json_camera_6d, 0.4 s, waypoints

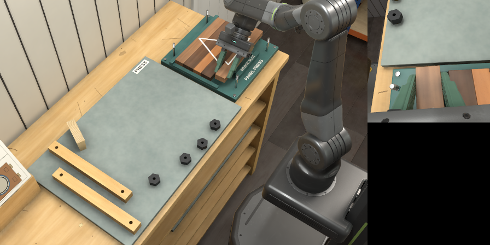R 132 -167 1488, -35 89 30, -84 -44 32, 36. Base. Camera 1175, 0 -59 -81
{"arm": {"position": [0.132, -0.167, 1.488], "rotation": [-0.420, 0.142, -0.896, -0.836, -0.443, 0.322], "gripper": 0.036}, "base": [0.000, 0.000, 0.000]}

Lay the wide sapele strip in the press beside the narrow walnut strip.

{"arm": {"position": [0.132, -0.161, 1.501], "rotation": [-0.434, 0.163, -0.886, -0.833, -0.448, 0.325], "gripper": 0.025}, "base": [0.000, 0.000, 0.000]}
